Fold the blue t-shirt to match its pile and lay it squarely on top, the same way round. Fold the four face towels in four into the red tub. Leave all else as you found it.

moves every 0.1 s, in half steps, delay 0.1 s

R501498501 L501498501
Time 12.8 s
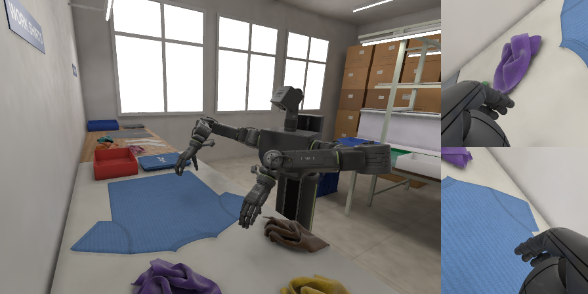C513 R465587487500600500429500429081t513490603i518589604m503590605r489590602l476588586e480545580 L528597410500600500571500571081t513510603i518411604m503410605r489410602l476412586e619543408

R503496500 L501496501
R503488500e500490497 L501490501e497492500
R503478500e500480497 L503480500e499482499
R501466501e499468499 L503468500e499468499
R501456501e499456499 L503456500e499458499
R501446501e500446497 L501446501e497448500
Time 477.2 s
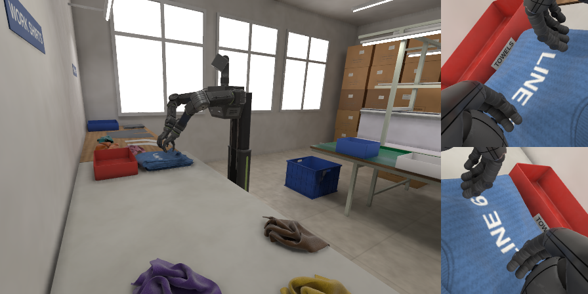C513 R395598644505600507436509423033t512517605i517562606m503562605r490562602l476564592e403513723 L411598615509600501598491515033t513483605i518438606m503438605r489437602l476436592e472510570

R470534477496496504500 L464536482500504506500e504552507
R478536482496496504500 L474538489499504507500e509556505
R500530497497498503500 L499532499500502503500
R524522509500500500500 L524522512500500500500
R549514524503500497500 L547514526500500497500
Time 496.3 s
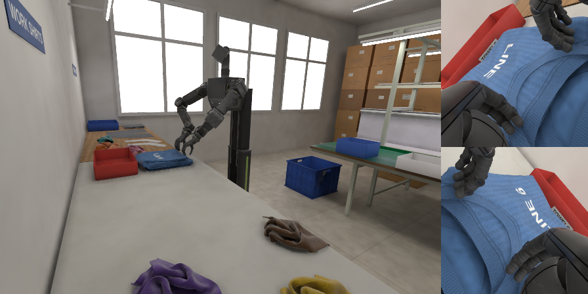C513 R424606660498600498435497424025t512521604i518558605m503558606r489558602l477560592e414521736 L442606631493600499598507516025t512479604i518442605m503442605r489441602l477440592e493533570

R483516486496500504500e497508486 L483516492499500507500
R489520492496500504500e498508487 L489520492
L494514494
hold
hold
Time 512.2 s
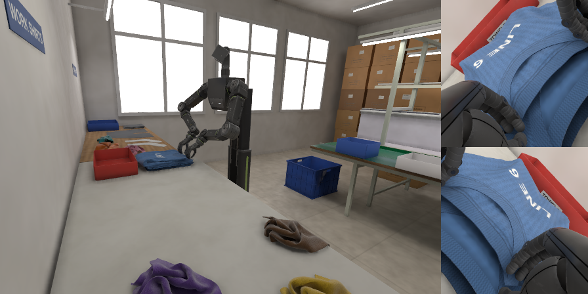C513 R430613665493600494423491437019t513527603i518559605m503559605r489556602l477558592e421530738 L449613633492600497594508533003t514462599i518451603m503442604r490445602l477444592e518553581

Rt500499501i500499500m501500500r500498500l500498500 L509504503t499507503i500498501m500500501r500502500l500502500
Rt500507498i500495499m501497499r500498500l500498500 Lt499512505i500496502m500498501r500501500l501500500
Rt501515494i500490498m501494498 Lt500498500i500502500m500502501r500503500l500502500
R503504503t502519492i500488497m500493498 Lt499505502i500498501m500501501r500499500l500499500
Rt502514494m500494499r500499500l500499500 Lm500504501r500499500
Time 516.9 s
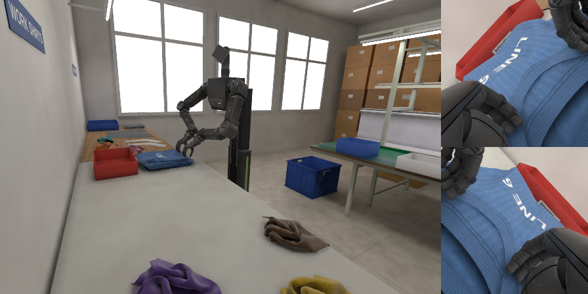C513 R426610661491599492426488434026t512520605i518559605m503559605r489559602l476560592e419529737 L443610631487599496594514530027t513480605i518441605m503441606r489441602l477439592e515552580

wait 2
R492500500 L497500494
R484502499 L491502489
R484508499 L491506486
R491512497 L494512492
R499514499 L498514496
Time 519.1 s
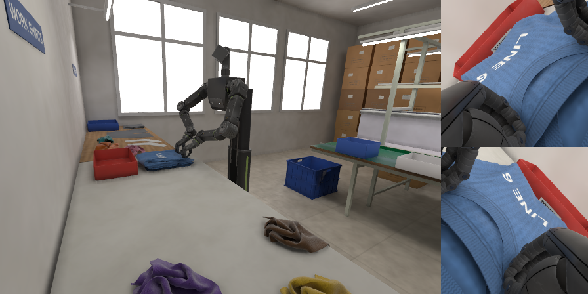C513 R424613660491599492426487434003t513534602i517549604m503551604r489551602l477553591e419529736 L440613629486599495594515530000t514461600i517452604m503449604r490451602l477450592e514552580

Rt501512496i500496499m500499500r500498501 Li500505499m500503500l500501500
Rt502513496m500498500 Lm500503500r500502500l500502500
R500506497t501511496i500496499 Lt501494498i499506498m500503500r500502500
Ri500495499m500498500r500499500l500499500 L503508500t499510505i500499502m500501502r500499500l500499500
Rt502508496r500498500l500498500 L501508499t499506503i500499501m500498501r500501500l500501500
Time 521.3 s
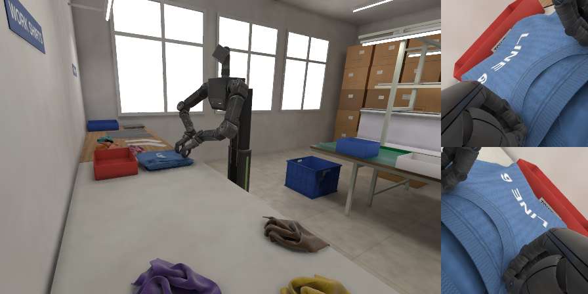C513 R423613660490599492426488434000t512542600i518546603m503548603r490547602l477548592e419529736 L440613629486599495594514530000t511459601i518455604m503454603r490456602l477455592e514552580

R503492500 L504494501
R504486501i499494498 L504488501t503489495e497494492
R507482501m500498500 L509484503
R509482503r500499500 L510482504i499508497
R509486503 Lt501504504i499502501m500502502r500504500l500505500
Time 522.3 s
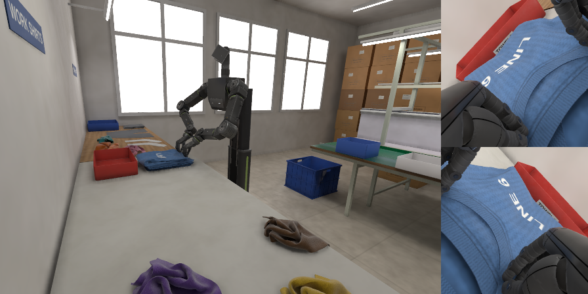C513 R424610660491599492426488434000t512537604i517546606m503544605r489540602l476541592e419528737 L441609629487599496594514530000t511464605i518458605m503458606r490462602l477460592e514551579

Ri500494499m500495500 Lt502488496i499506498m501503498
Rt500504500i500493499m500495500 Lt503479492i499509496m501504497
Ri500493498m500495500 Lt504473488i498512494m501506496
Rt501506499i500497499m501498499 Lt504475489i498513494
Rt502515495i499492497m501494498 Lt504478490i497512495
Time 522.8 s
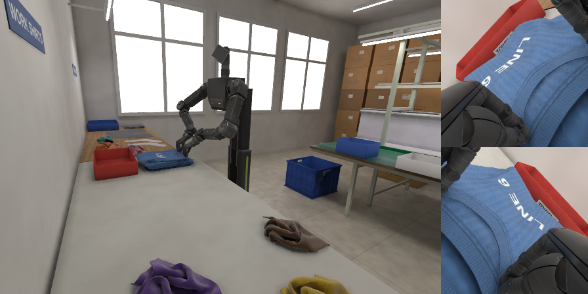C513 R424610660491599492426488434000t512535606i518542605m503540606r489538602l477539592e419528737 L441609629487599496594514530000t512455603i520461604m503459605r490462602l477460592e514551579

Rt503524491i498489495m501493496 Lt503483492m501506497
Rt503527489i498486494m501491496 Lt503486493
Rm501492496 Li495509496
hold
hold
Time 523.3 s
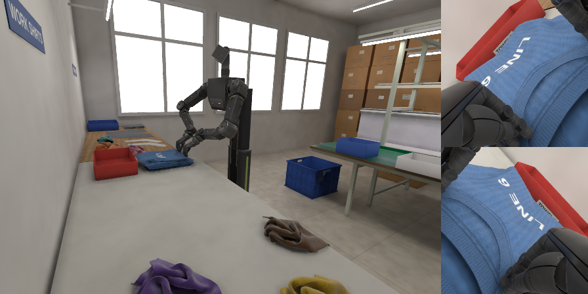C513 R424610660491599492426488434000t511539604i518541605m503539606r489538602l477539592e419528737 L441609629487599496594514530000t512451601i521460605m503461605r490462602l477460592e514551579

Li495510495
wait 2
Li495509496
R504498501501500499500t504522491i498488495m501494496l500501500 L506498500501500499500t503489494i495508496m501503498r500499500l500499500
R507498504504502496500t503511496i499495498m501499498r500504500l498506501 L511498503503500494500t502499499i496503498m501499499r500496500l499496500
R511498508506502494500t502502499i499499500m501501499l500503500 L518498504503498491500t501509502i496498500m500498500r500495500l500497499
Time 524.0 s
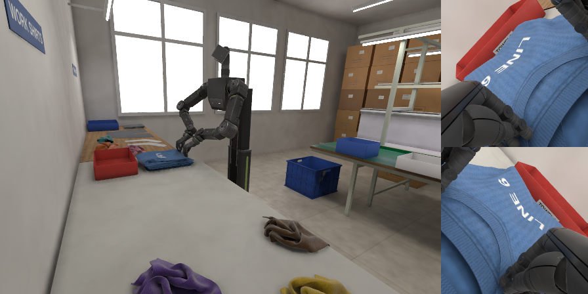C513 R424610661492599493425489434000t511539605i518541605m502540606r489539602l477541592e419528737 L441609629488599496595513530000t512450601i520461604m503460604r490461602l477460592e514551579

R513498510507502493500t502491500i500507500m501511501r500507500l499511501 L521500507503498489500t501517503i498491501m500491501r500491500l500492500
R512498511508502491500t502498499i500502500m500502499r500503500l501502499 L521500507504498487500t500516504i499495501m500496501r500495500l500495500
R510498510508502491500t501493500i500506500m500507500r500507500l500505500 L520500505504498487500t501520504i500490501m500491501r500492500l500491500
R511500508507502490500t501498500i500502500m501501499r500503500l501501499 L518498504504498487500t501517505i500492502m500494502r500497500l500496500
R510500507507502490500t500492500i500507500m501507500r500508500l499507500 L516498504504496487500t500522504i501486503m500488502r500492500l500493500
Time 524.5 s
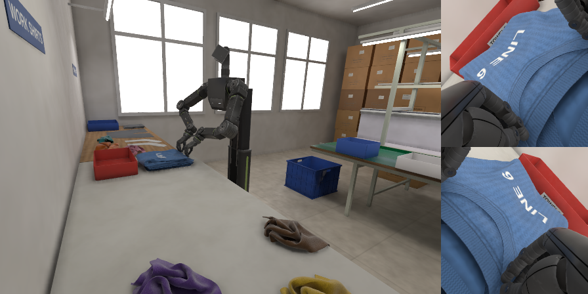C513 R427610663498600498424498435003t513532605i518547606m503547605r489548602l477548592e418527738 L445609631497600499595503532000t512453598i518461602m503458603r490451602l477450592e514551579

R509500505508502491500t500497500i500503500m500503500r500503500l500504500 L513498504504496487500t500520505i501489504m500491503r500497500l500497500
R507498504508502491500t500492500i500508500m500508500r500508500l500508500 L510500504505498489500t499524505i502484505m499487503r500494500l500493500
R507500504508502491500l501506500 L509502503505498489500i503483505
R507502501508502491500 L507504501504498490500t498524505i503483505
R507506501507502493500 L507508501504498490500t500514503i500491502m501495501
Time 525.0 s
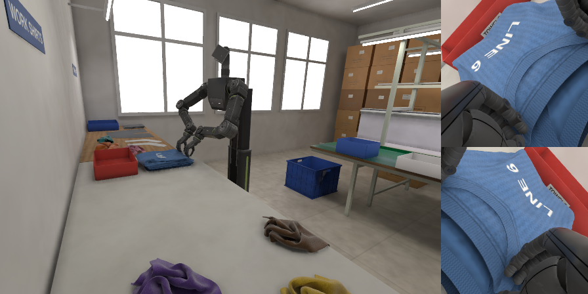C513 R428610664504600503423505436019t513524605i518555605m503555605r489556602l477557592e417526737 L447610631505600502594495533015t511473602i520446607m502446605r490445602l477443592e514551579

R504510501507500493500 L504510501503500491500i499498500r500499500
R504512501 L504512501503500491500t501501501
R503512500 L501510501i499500499
R503508500501500499500 L503508500t501499501
R501508501 L503508500
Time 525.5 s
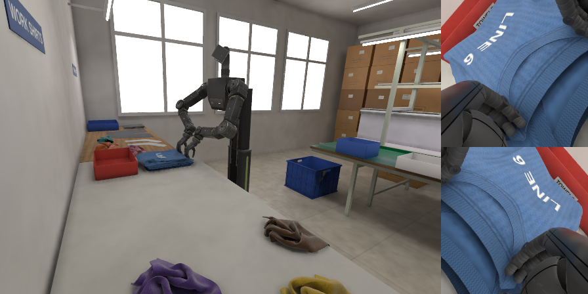C513 R428612664508600506423510437020t513523605i518556606m504556605r489556602l477558592e417526735 L448612632510599503594490533021t511478603i519444606m503444605r490444602l477442592e513551580

Lt502499501i499500499
Li498500499
R503504500
hold
hold
hold
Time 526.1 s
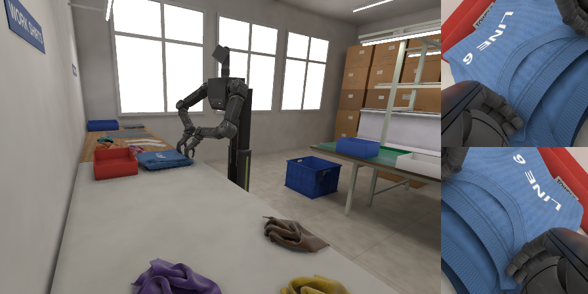C513 R428612664508600506423510437020t513523605i518555605m504555605r489556602l477558592e417527735 L448612632510599503594490533020t513477604i517445605m503444605r490444602l477442592e513551580

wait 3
Ri500501500 L504502501i501500500
R507502504 L506502503
R509502505m499501501 L510502504
R513502507 L513502507m500500501
R514504508 L516502507
R516504510 L517504508
R516504510 L516504507
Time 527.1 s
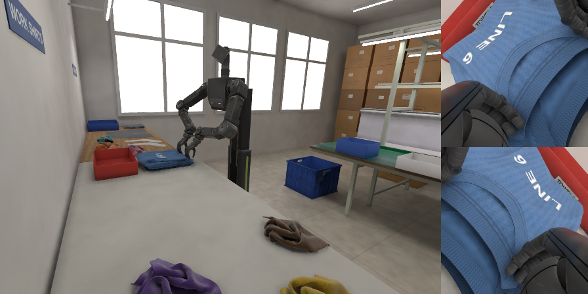C513 R430612665507600506423510437021t513523605i518557605m503557606r489556602l477558592e418527736 L449612633509600503594490534020t513477604i518445605m503443605r490444602l477442592e514552580

R516504510m501499500e499500499 L514504508e501500499
R516504510 L514504508e499500499
R513504507m501498500
Ri500498501 Lm500502500
Lm500503500
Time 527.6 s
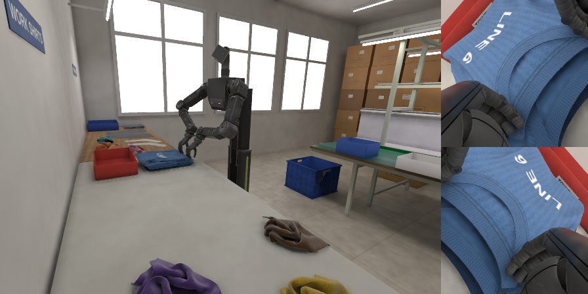C513 R431612666507600506423510437021t513523605i518557606m504556606r489556602l477558592e418527736 L451612633509600503594490534021t513477604i518445605m503443605r490444602l477442592e514552580

Rm500498500
Ri500497499m500498499
hold
Rm500500499
Ri500497499m500501500 Lm500503500
hold
Ri500497499
Lm500503501
Ri500497500
Ri500497500
Lm500502500
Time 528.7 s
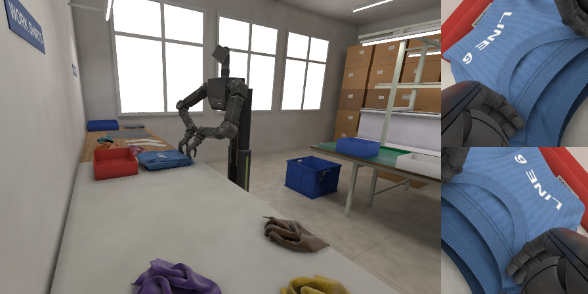C513 R431612666508600506423510437020t513523605i517555605m504555605r489556602l477558592e418527736 L451612634510599503594490534020t513477604i518445605m503445605r490444602l477442592e514552580

Lm500501500
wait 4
Lm501500500
hold
R507502504 L509504503
R510502507 L510502507
R513502507 L513502510
R514502508 L513502510
R514502508i500498499 L514504508
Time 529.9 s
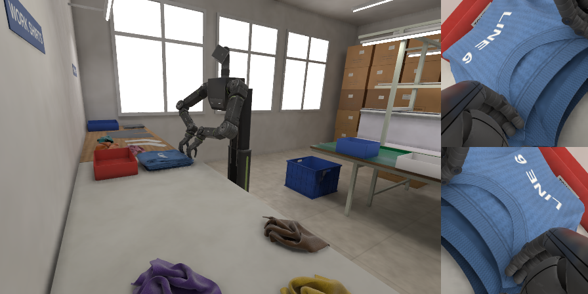C513 R433612667508600506423510437020t513523605i517555605m504555605r489556602l477558592e418527737 L452612635510599503594490534020t513477604i518445605m504444605r490444602l477442592e515552580

R516502510 L514504508m499500500
R514502508 L516504507
R516502507i501500500 L516504507
R514502505 L516504507
R514502505 L514504505m500502500
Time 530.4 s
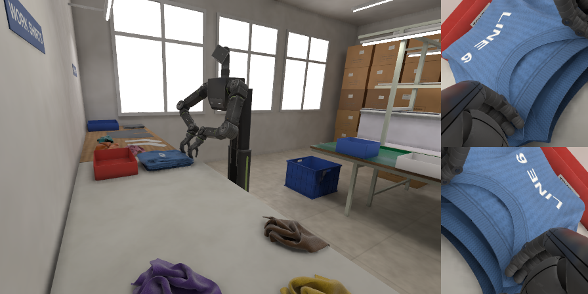C513 R435612668508600506423510437020t513523605i518554605m504556605r489556602l477558592e419528737 L454612636509599503594490534021t513477604i518445605m503443605r490444602l477442592e516553581

R511502505 L511502505
hold
R506496503i500501501m500500501 L506498503m501502501
R504490501 L504492501m501503501
R504480501i499500501 L504482501
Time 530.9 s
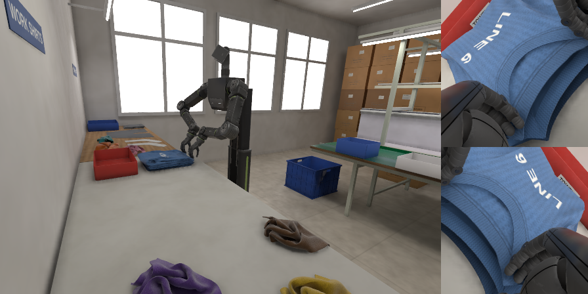C513 R436612668508599507423510437020t513523605i518556606m504556606r489556602l477558592e419528738 L455612636510599503594490534020t513477604i518445605m503444606r490444602l477442592e516553581

R504470501i499500500 L502468507501502501500e552526533
R503472500 L503472500m500499499e575538552
L506482497500500500500e569534549
R503492500
Rm500500499
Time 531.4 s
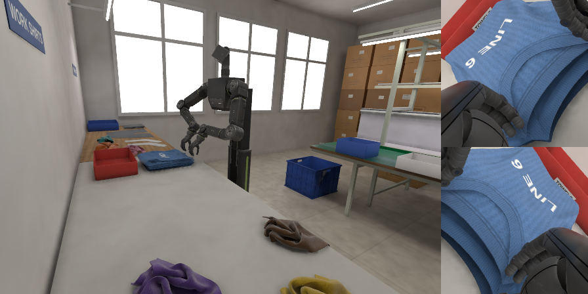C513 R436608669508599507423510437020t513523605i517556606m504556606r489556602l477558592e418526739 L456608637510599504594489533020t513477604i518445605m504445605r490444602l477442592e526558587

hold
hold
hold
R512482514500494500500t500499500i500501500m500501500r500501500l500501500 L513482507500506500500t500502500i500498500m500498500r500499500l500499500e536512526
R519462526500488500500t500497500i500502500m500502500r500502500l500503500 L524462509500512500500t500503500i500496500m500496500r500497500l500497500e573522556
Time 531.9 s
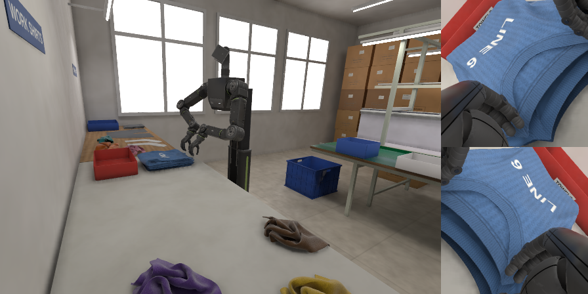C513 R436607669508599507424510436021t513523605i517556606m504556605r489556602l477558592e418526740 L456607636510599504594489532020t513477604i518444605m504444605r490444602l476442592e527558588

R522446532500484500500t500494500i500506500m500506500r500506500l500506500 L530446506500516500500t500506500i500494500m500494500r500494500l500494500e598526586
R520438528500484500500 L528438502499516501500e603524607
R514434517500488500500 L521434495499512501500e598518641
R507430507 L515430487e586508674
R503426503 L514428480e568492701
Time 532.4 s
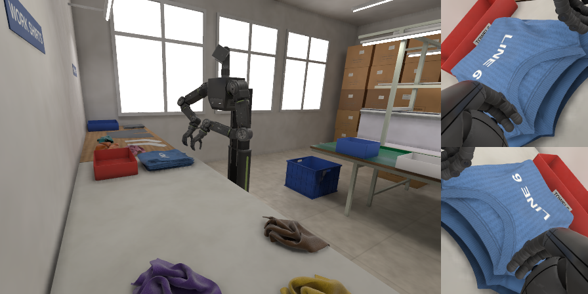C513 R439595674507599507430510430032t513517605i517562606m504562605r489562602l477563592e418518747 L460595637510599503597490523032t513483604i518439605m504439605r490438602l476436592e546563611

R501428501 L515430478e545476701
R503446500 L515448481e523474649
R503470500 Le507482585
hold
hold
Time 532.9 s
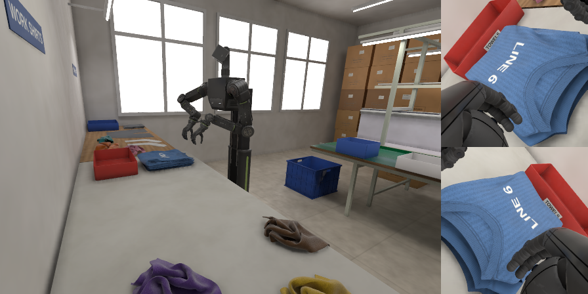C513 R439585674507599507430510429032t513517605i517562606m504562605r489562602l477564592e418513750 L462585634510599503597490523032t513483604i518438605m504438605r490438602l476436592e552559638

hold
hold
L500498503
L492496506500504503500
L475490515500510508500e484508482
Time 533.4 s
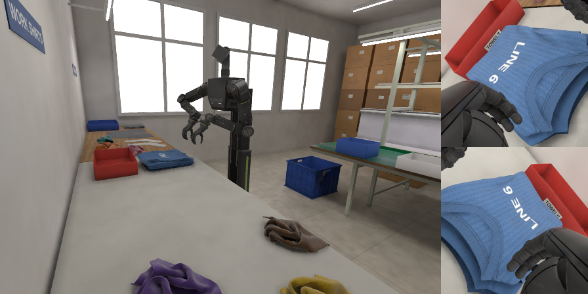C513 R439585674507599507430510429032t513517605i517562606m504562605r489562602l477564592e418513750 L461585635510600502597490523032t513483604i518438605m504438605r490438602l476436592e552559638

L455480526502518516500e471514467
L437472540502528524500e458520449
L425464555502538530500e442524433
L418460568502546532500e428524417
L417458578501554534500e412518401
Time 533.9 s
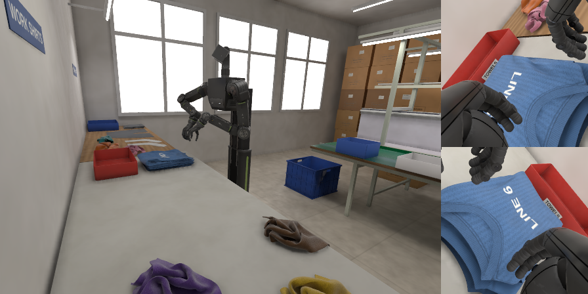C513 R439585674507599507430510429032t513517605i517562606m504562605r489562602l477564592e418513750 L446579645492600503600508500032t513483604i518438605m504438605r490438602l476436592e542563628

L424464582499560533500e399510386
L435474579495564528500e390496372
L446490568492566523500e383480362
L460510548489564514500e378458355
L474536519487560505500e379436348
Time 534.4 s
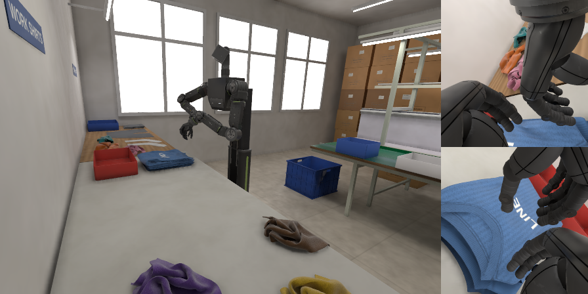C513 R439585674507599507430510429032t513517605i517562606m504562605r489562602l477564592e418513750 L434575659478597504589522460032t513483604i518438605m504438605r490438602l476436592e520562604

L484560482486552492500e386414344
L489576437484540482500e396392345
L489580387485524472500e411372351
L487574340485504466500e429358360
L482558302488486463500e449348374
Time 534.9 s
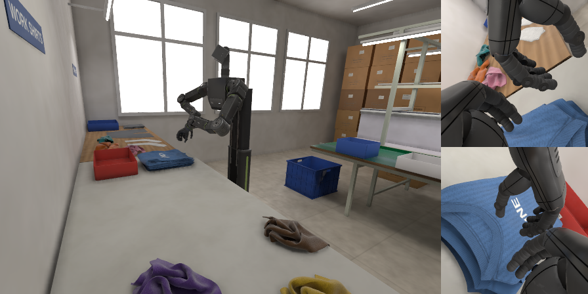C513 R439585674507599507430510429032t513517605i517562606m504562605r489562602l477564592e418513750 L431589646490599498577507437032t513483604i518438605m504438605r490438602l476436592e500542574

L477534276491470466500e468344389
L472508263494458472500e485344403
L471482264497448480500e500354419
L473460274498446487500e513368435
L476446294500446494500e522382449
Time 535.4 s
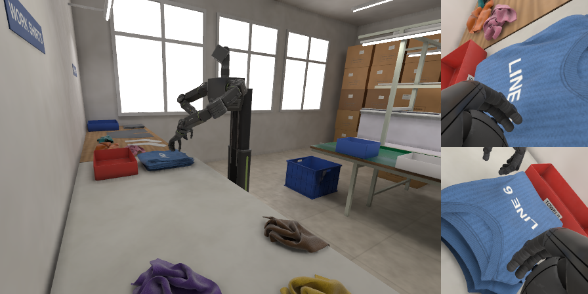C513 R439585674507599507430510429032t513517605i517562606m504562605r489562602l477564592e418513750 L425591596510599495592489463032t513483604i518438605m504438605r490438602l476436592e497512554

L481440321503450500500e522404463
L484442352503456503500e523422473
L491450386502466504500e518440481
L494464422502476504500e514460488
L498478456500486503500e508478494
